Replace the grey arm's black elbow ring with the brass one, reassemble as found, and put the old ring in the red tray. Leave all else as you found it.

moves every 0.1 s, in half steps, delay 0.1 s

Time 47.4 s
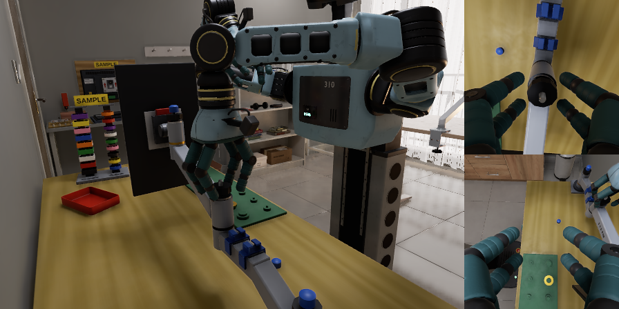C516 R512505438535576445416500446048t519468631i519532631m481532631r481468631e480498535 L494548372500600500415500448038t519528631i519473631m481473631r481527631e570495377

L501498503500646500500
L501498503498646499500
L502498501498646499500e494506501
L502498501498646499500
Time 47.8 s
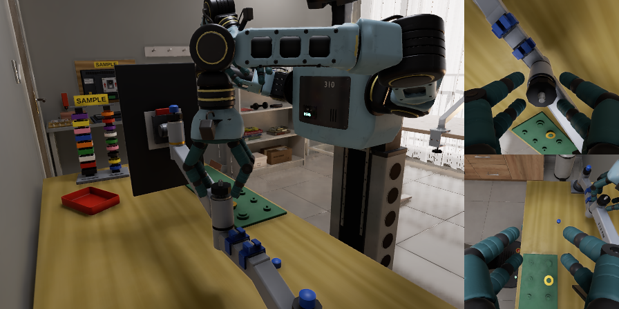C516 R512505438535576445416500446048t519468631i519532631m481532631r481468631e480498535 L493548372500600500403500523038t519528631i519473631m481473631r481527631e570497377

L503500502501646498500
L503500502501644498500
L502500501500644500500
L502498501500644500500
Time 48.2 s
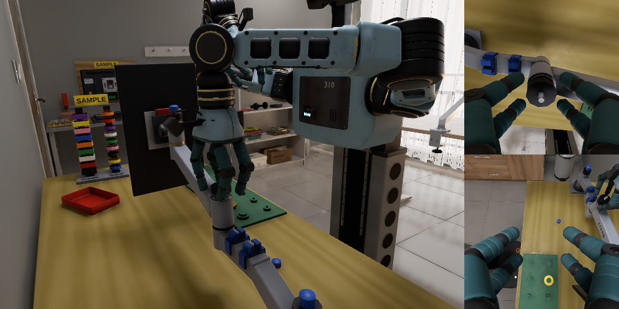C516 R512505438535576445416500446048t519468631i519532631m481532631r481468631e480498535 L494548372500600500448500585038t519528631i519473631m481473631r481527631e570498376

L502498501500646500500
L503498502500646500500e496504500
L502498501500646500500
L502498501500642500500t500494500i500506500m500506500r500494500
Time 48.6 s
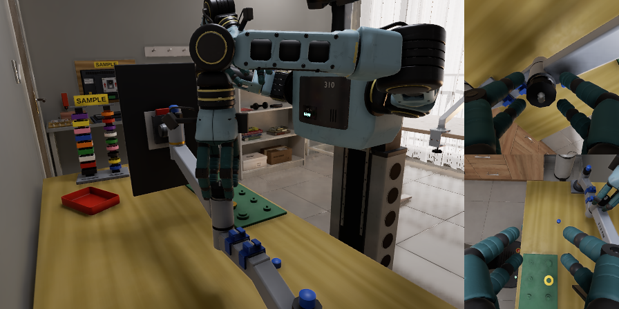C516 R512505438535576445416500446048t519468631i519532631m481532631r481468631e480498535 L494548372500600500523500597038t519528631i519473631m481473631r481527631e570500376

L502500501498626499500t500488500i500512500m500512500r500488500
L501500503498604499500t500488500i500512500m500512500r500488500
L501500503500572500500t500496499i500507498m500507498r500493498
L501498503500538500500t500486495i500522491m500522491r500478491
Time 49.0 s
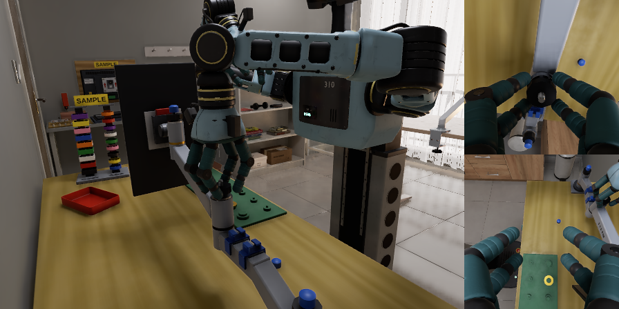C516 R512505438535576445416500446048t519468631i519532631m481532631r481468631e480498535 L494548372500600500581500559019t519517631i519482631m481482631r481518631e570501375

L502498501500500500500t500479490i500532482m500532482r500467482
L502496504500464500500t500476487i500535477m500536477r500464477
L502496504500422500500t499482491i500527484m500528484r500472484
L502496504500388500500t499489496i500519491m500519491r500480491
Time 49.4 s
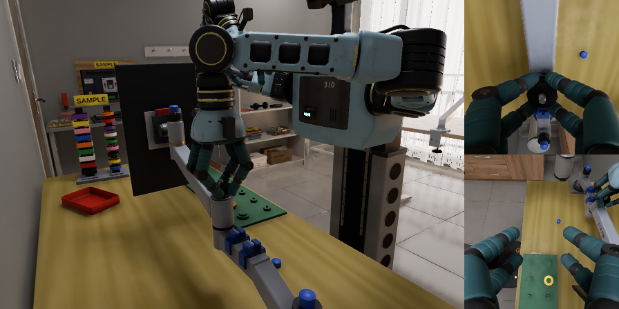C516 R512505437535576445416500446048t519468631i519532631m481532631r481468631e480498535 L493548372500600500586500551005t520511629i519490629m481489629r481512629e570501375

L502496504500364500500t499491497i500517493m500517492r500482492e496488507
L502496504499354502500t499489496i500518492m500519491r500481491
L502496504499350502500t499488495i500519491r500480490
L502496504499348502500
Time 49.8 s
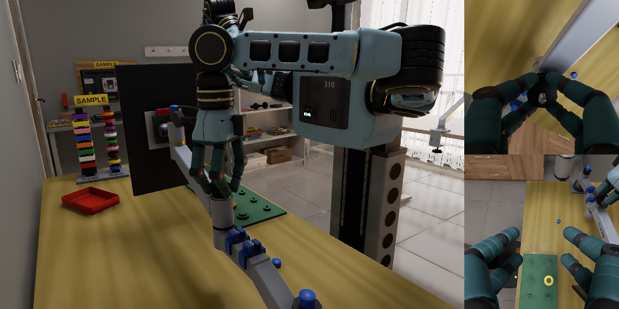C516 R512505438535576445416500446048t519468631i519532631m481532631r481468631e480498535 L494548372500600500538500592006t520512630i519489630m481488630r481512630e570500376

L502498504501346503500t499491497i500516493m500517493r500483493
L501498503501346503500t499492497i500514494m500514494r500486494
L501498503501346503500t499493498i500512495m500513495r500487495
L501498503500346500500t499494498i500510496m500511496r500489496e495488508
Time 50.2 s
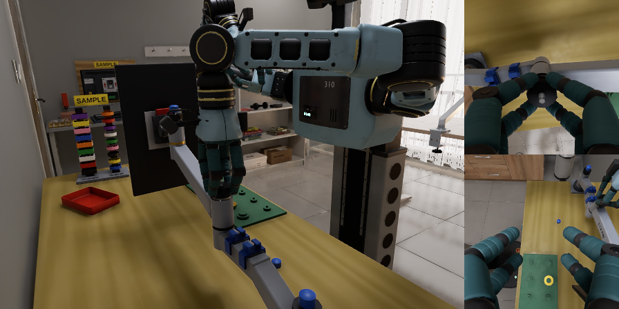C516 R512505438535576445416500446048t519468631i519532631m481532631r481468631e480498535 L494548372500600500458500591007t519512630i519489630m481488630r481512630e570499376

L501498503500348500500t499495499i500508497m500509497r500491497
L501498503500348500500t499496498i500507497m500508497r500492497
L501498503500348500500t499497499i500505498m500506498r500494498
L501498503499346502500t499498499i500504499m500505498r500496498
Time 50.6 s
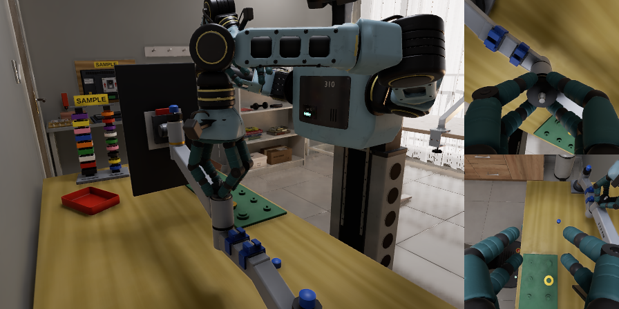C516 R512505438535576445416500446048t519468631i519532631m481532631r481468631e480498535 L494548372500600500405500531008t519513631i519488630m481487631r481513631e570497377

L502500504499346502500i500503500m500504499r500496499
L502500504499346502500e497486508
L502500504502348501500i500504498m500505498
L501500503502348501500i500504498
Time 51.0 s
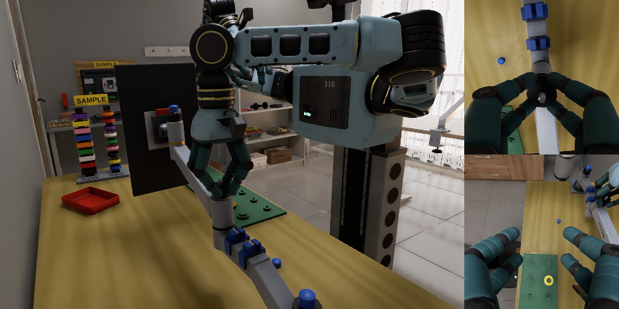C516 R512505438535576445416500446048t519468631i519532631m481532631r481468631e480498535 L494548372500600499413500451010t519514631i519487631m481486631r481514631e570495377

L502500501502346501500i500503499
L502500501500346500500i500504499m500505498r500495498
L502500501500346500500t500496499i500505499m500507498r500493498
L502500501500346500500i500506498e495484511
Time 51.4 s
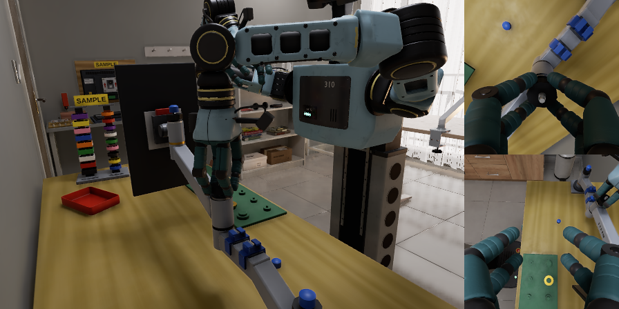C516 R512505438535576445416500446048t519468631i519532631m481532631r481468631e480498535 L494548372500600500478500403010t519514631i519487630m481486631r481514631e570493378

L502500501499348502500
L502500501499354502500i500505498m500506498r500494498
L503500502499392502500t499497499i500503499m500504498r500496498
Lt499498500m500503499r500497499
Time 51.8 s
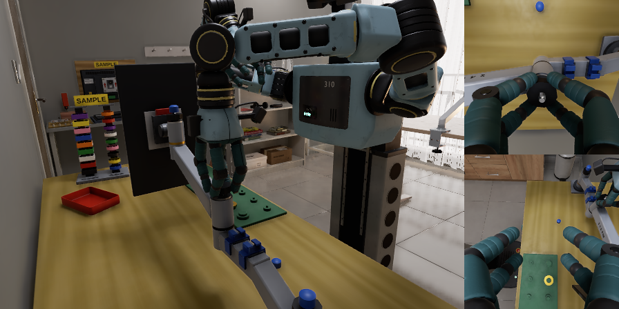C516 R512505438535576445416500446048t519468631i519532631m481532631r481468631e480498535 L493548372500600499556499417009t519513631i519488630m481486631r481513631e570490380

Lt499499500i500502500
Lm500503499r500498499
Li500501499
Li500501499m500502499
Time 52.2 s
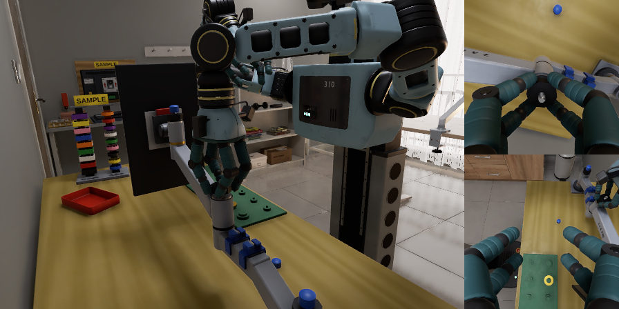C516 R512505438535576445416500446048t519468631i519532631m481532631r481468631e480498535 L494548372500600499576500435010t519514631i519487631m481486631r481514631e570490380

Lt500499500i500501500r500498500
L502500501500502500500t500503500i500497500m500499500r500502500
L502498501500506500500t500509500i500491500m500492500r500508500
L502498501500520500500t499512500i500487500m500488500r500513500
L502498501500540500500t499512500i500486501m500488500r500513500
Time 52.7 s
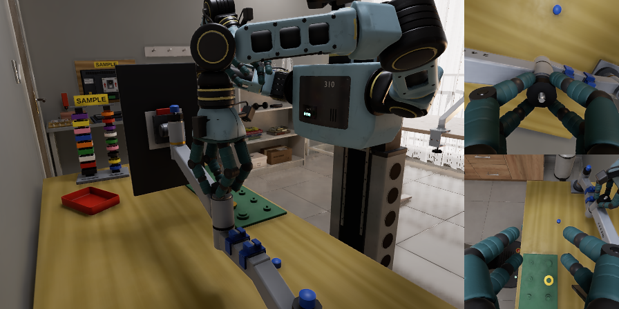C516 R512505438535576445416500446048t519468631i519532631m481532631r481468631e480498535 L494548372500600499575500434019t519519631i519483630m481482631r481517631e570490380

L502498501500576500500t500506500
L502498501500608500500t500502500i500497500m500497500r500503500
L502498501500630500500
L502500501500640500500
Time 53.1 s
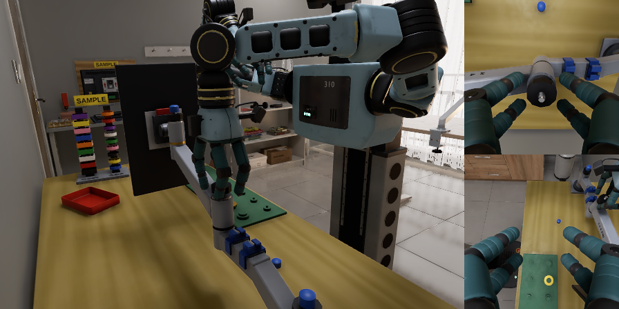C516 R512505438535576445416500446048t519468631i519532631m481532631r481468631e480498535 L493548372500600500542500409038t519527631i519473631m481473631r481527631e570491379

L501500503498644499500
L501498503498646499500e494510498
L502498504498646499500
L503498502500646500500
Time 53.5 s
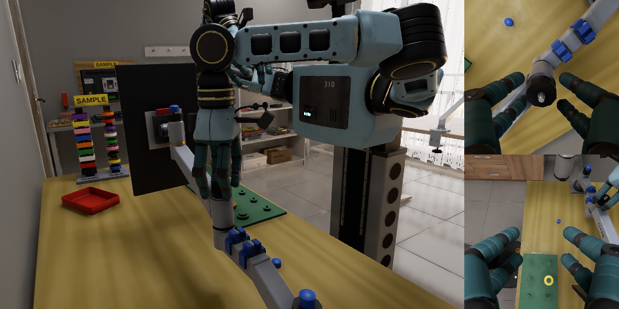C516 R512505438535576445416500446048t519468631i519532631m481532631r481468631e480498535 L493548372500600500467500406038t519527631i519473631m481473631r481527631e570493378

L503498502500646500500
L502500501501646498500
L502500501498646499500
L502498501498646499500
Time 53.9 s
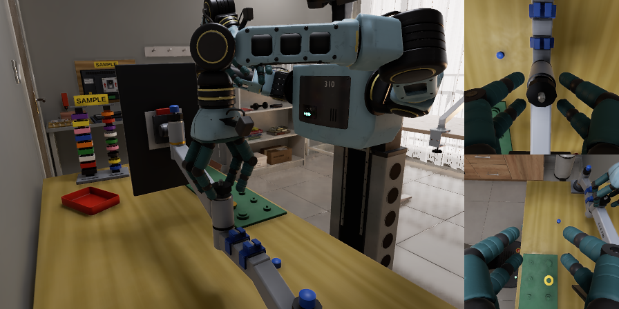C516 R512505438535576445416500446048t519468631i519532631m481532631r481468631e480498535 L494548372500600500410500457038t519527631i519473631m481473631r481527631e570495377

L502498501498646499500
L503498502500646500500e496506500
L502498501500646500500
L502500501500646500500
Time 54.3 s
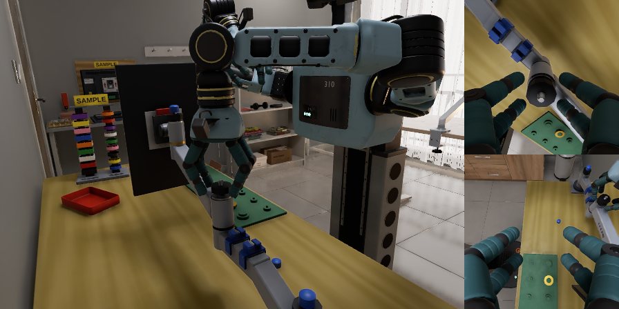C516 R512505438535576445416500446048t519468631i519532631m481532631r481468631e480498535 L494548372500600500406500534038t519527631i519473631m481473631r481527631e570497377

L502500501500646500500
L502500501500646500500
L501498503500646500500
L502498501498646499500
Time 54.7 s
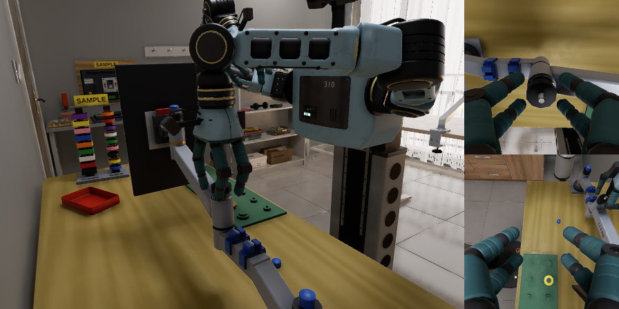C516 R512505438535576445416500446048t519468631i519532631m481532631r481468631e480498535 L493548372500600500458500591038t519527631i519473631m481473631r481527631e570498376

L503498502498646499500
L503498502498646499500e497504501
L503498502500646500500
L501498503501644498500t500494500i500506500m500506500r500494500
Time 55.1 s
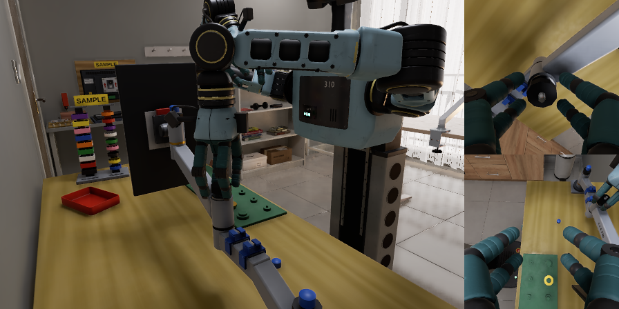C516 R512505438535576445416500446048t519468631i519532631m481532631r481468631e480498535 L494548372500600499535501594038t519527631i519473631m481473631r481527631e570500376

L501500503501628498500t500488500i500512500m500512500r500488500
L501500503500606500500t500488500i500512500m500512500r500488500
L502500501500572500500t500496498i500507498m500507498r500493498
L502498501500538500500t500486494i500522491m500522491r500478491
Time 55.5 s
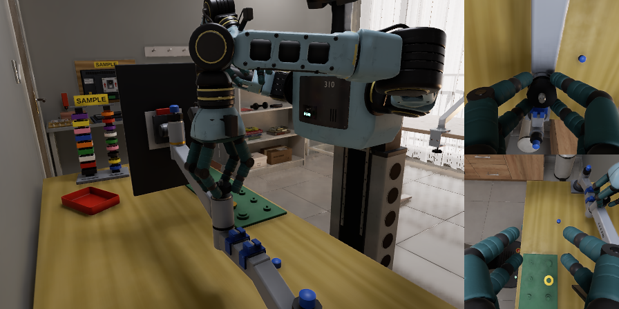C516 R512505438535576445416500446048t519468631i519532631m481532631r481468631e480498535 L493548372500600500586500551016t519516631i519483631m481483631r481517631e570501376

L502498501500500500500t500496499i500505498m500506498r500494498
L502498501500464500500t500491498i500514495m500514495r500485495
L503496502500422500500t500485494i500523489m500523489r500475488
L503498502500386500500t500484493i500523488m500524488r500475487e497490505
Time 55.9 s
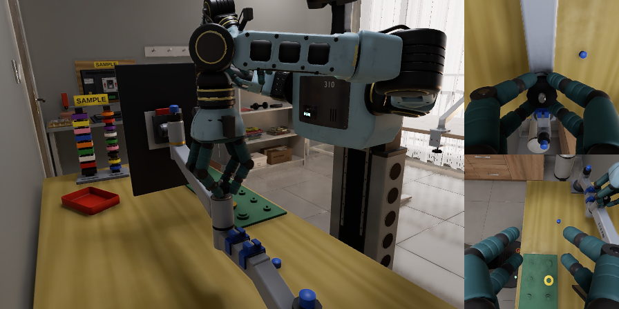C516 R512505438535576445416500446048t519468631i519532631m481532631r481468631e480498535 L493548372500600500586500551009t519513630i519487630m481487630r481514630e570501375

L503498502499362502500t500487494i500520490m500520490r500479489
L502498504499352502500t500488495r500479490
L502498504499348502500r500480490
L501498503500346500500r500479490
